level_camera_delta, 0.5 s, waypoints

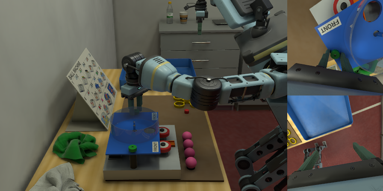R 324 437 1832, 0 100 0, 16 0 99, 110. L -50 590 1117, 0 100 0, -66 0 -75, 34. Base. Camera 728, -1 42 91, 100 3 0

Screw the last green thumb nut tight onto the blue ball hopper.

R500500500 L500500500500373500500 B500500500
